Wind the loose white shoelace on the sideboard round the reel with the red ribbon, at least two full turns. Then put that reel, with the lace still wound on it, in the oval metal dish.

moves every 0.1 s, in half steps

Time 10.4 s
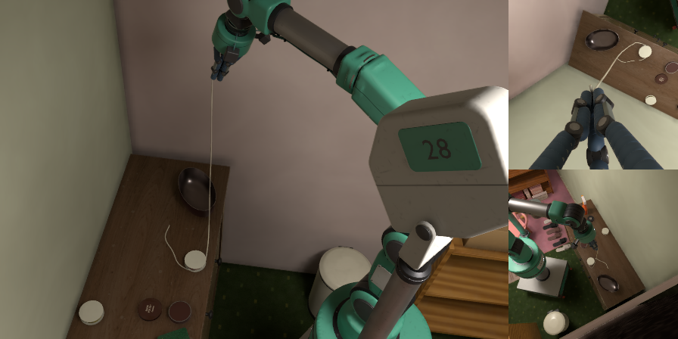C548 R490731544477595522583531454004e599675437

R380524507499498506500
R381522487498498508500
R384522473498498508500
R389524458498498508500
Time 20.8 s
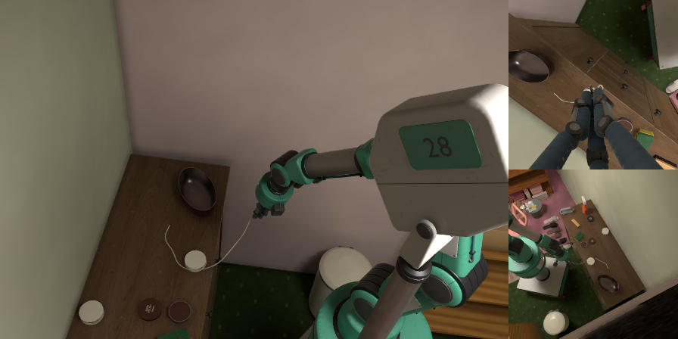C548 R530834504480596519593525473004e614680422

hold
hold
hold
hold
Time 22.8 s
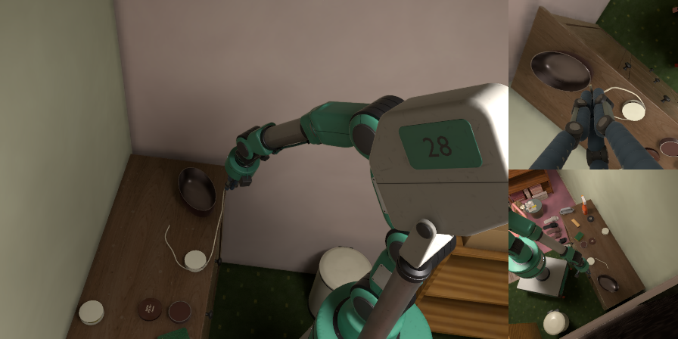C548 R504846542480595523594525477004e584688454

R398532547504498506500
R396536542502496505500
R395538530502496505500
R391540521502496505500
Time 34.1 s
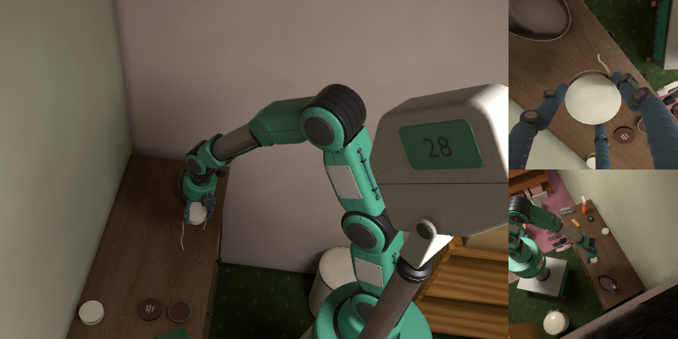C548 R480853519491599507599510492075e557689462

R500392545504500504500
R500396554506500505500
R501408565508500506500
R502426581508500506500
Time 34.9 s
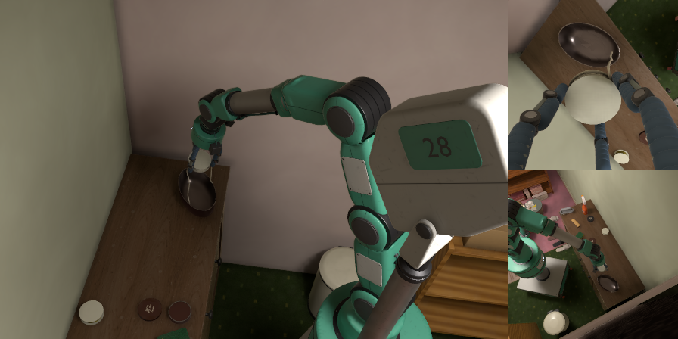C548 R481826553483597517598518494075e570684464

R502494611510502503500
R502496590510500503500
R501496565
R501496534
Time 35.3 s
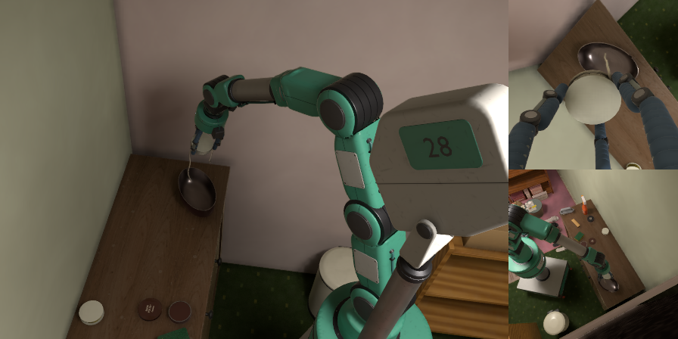C548 R481825570482596521598520495075e568688472

hold
hold
R499496497502502501500
hold
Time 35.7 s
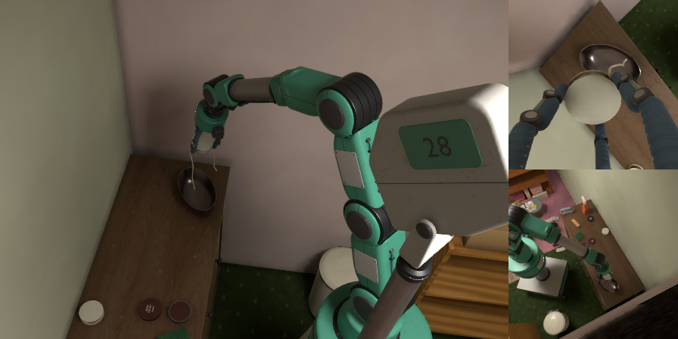C548 R481825570482596522598520494075e568688473

R500498500502500501500
hold
hold
R500500500
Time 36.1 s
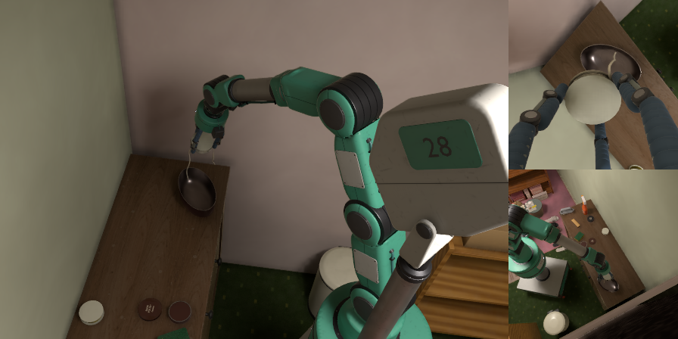C548 R481825570481596522598520494075e568688472

hold
hold
hold
hold
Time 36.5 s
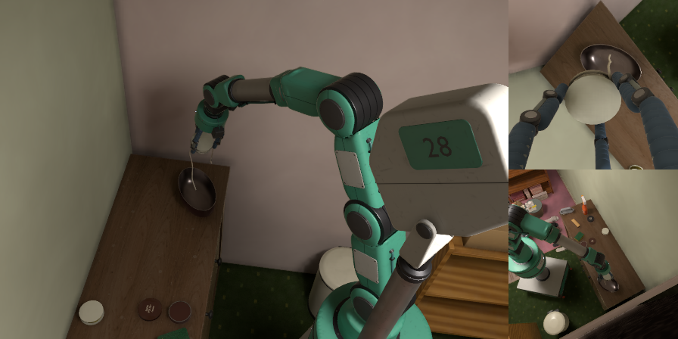C548 R481825570481596522598520494075e568688472

hold
hold
hold
hold
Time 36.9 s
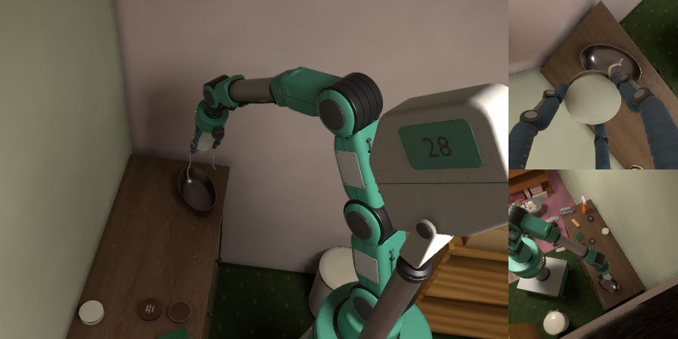C548 R481825570481596522598520494075e568688472

hold
hold
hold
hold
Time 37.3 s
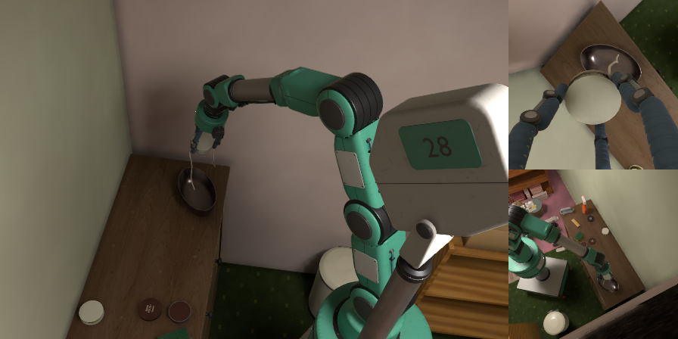C548 R481825570481596522598520494075e568688472

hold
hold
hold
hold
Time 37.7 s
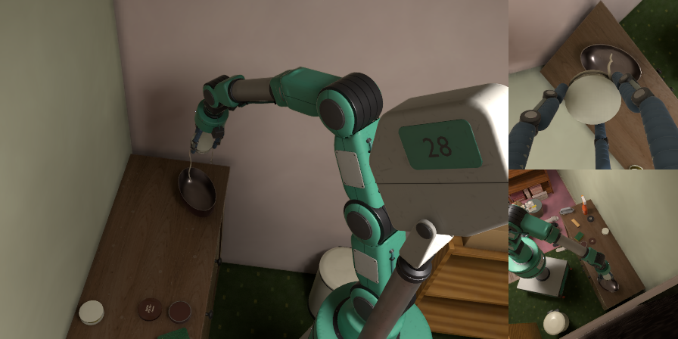C548 R481825570481596522598520494075e568688472

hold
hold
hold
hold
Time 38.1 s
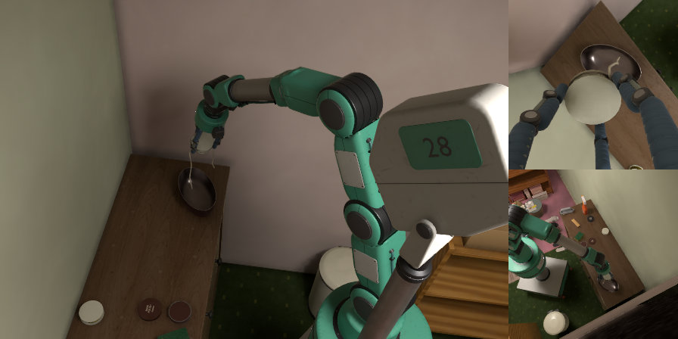C548 R481825570481596522598520494075e568688472

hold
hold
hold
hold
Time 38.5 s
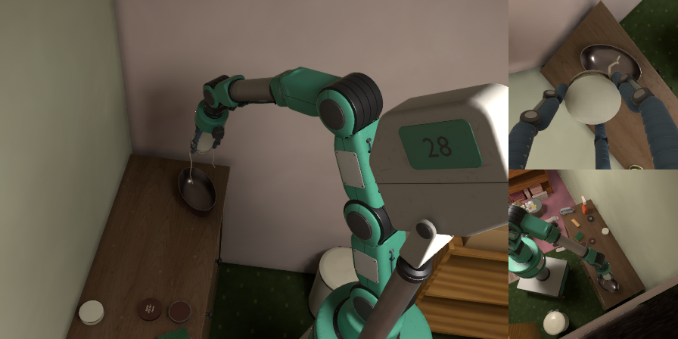C548 R481825570481596522598520494075e568688472

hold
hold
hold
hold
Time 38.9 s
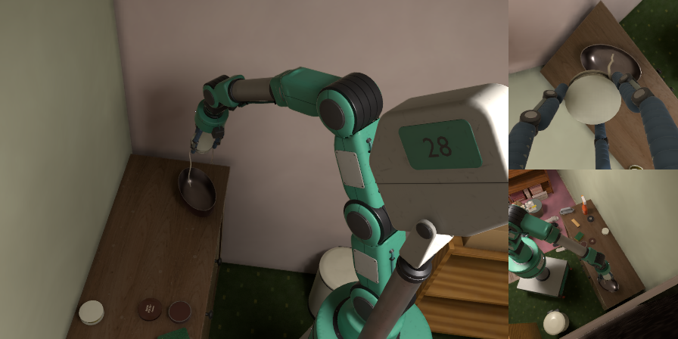C548 R481825570481596522598520494075e568688472

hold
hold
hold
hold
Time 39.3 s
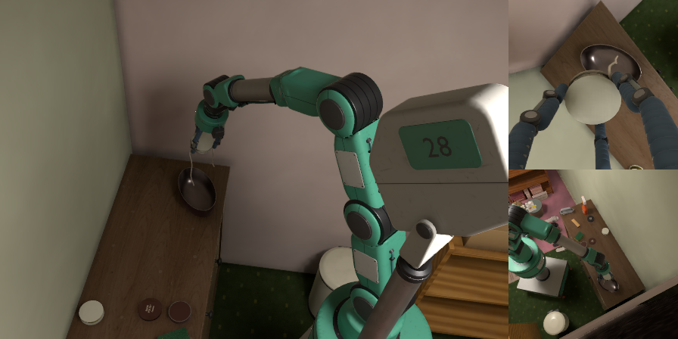C548 R481825570481596522598520494075e568688472

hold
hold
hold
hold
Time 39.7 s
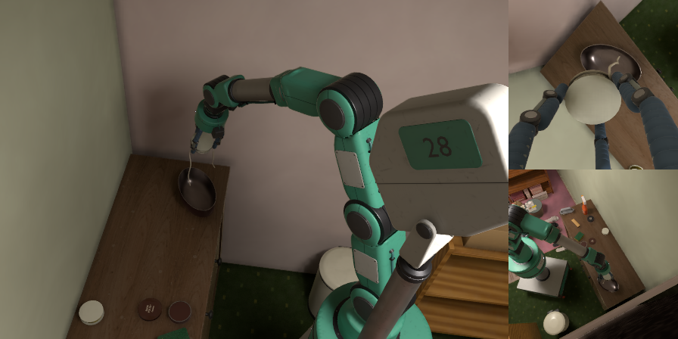C548 R481825570481596522598520494075e568688472

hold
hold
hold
R497526501495500497500
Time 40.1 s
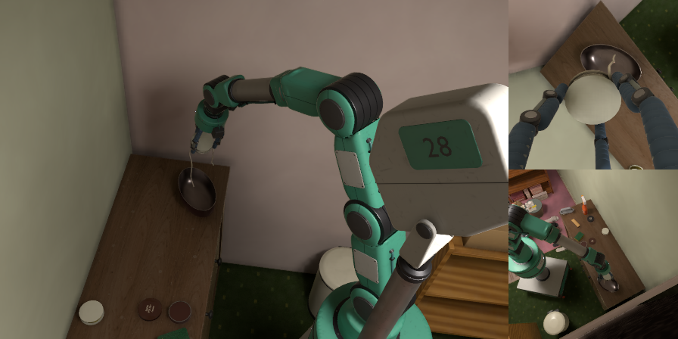C548 R481825570481596522598520494075e568688472

R493556501492500494500
R487582503489500490500
R487586500489500490500
R484586501490500493500
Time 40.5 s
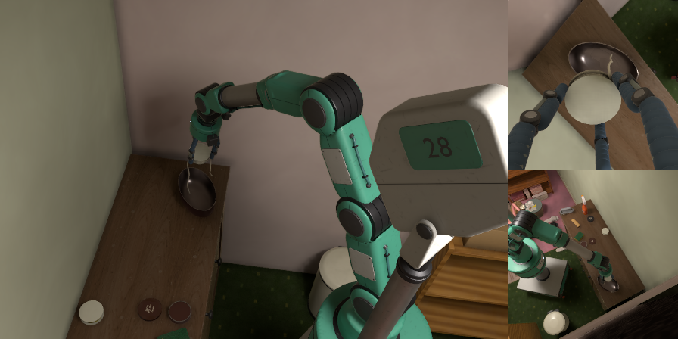C548 R478841571488598515599513493075e560695481

R483590503490500493500
R482588504488500492500
R484588510489500490500
R491590513489500490500
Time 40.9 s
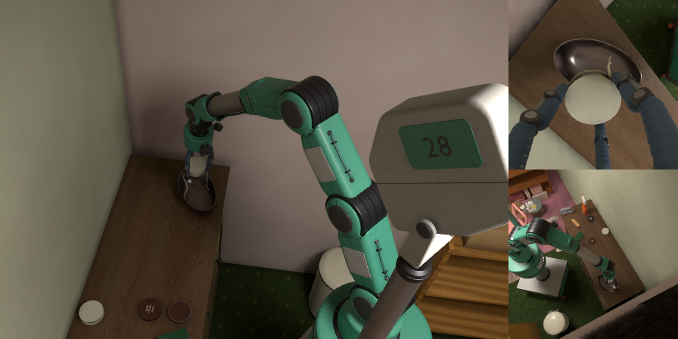C548 R475860572495600506600506492075e549707491

R496588516490500493500
R502588519492500494500
R504588518492500494500
R504576511
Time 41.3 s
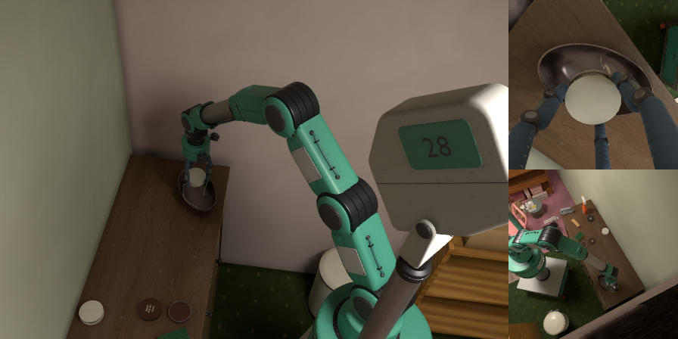C548 R475879576500600499600500492075e541721502

R504556506
R502530501
hold
hold
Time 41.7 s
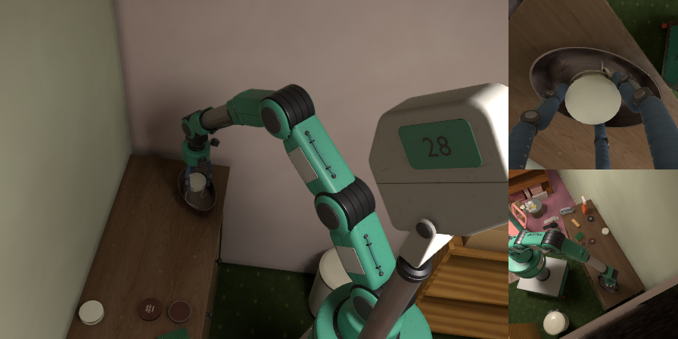C548 R476884576500600500600500492075e539725505

R501496498
hold
hold
hold
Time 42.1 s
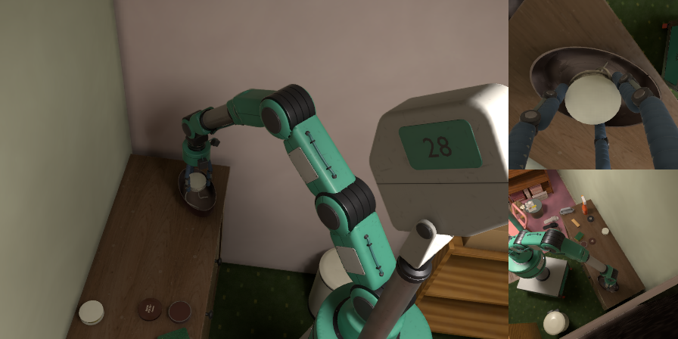C548 R476884576500600500600500492075e539725505

hold
hold
R501520503501502498500
R500540504501504498500
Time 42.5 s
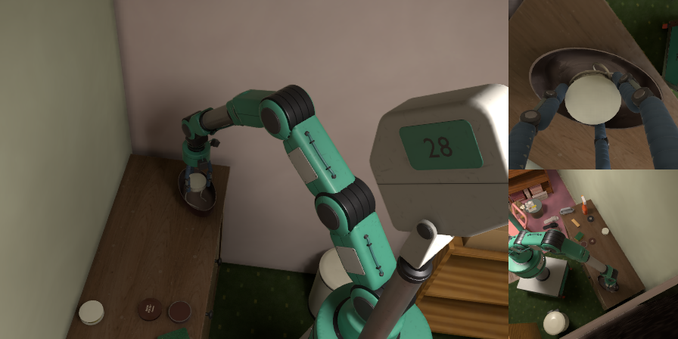C548 R476887576500600500600500491075e539726505

R500554504
R498548504500502500500
R500546500
R500542500
